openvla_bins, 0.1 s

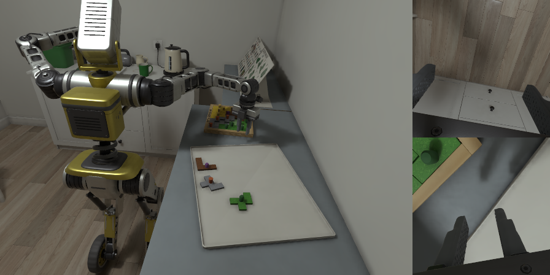R 169 -33 1119, -4 84 54, 81 35 -47, 34. L -613 -379 1375, -4 84 54, -99 -9 5, 110. Base. Camera 644, 4 -84 -54

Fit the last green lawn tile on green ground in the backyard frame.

125 139 111 128 132 131 80 128 128 128 128 128 128 255 128 128 128
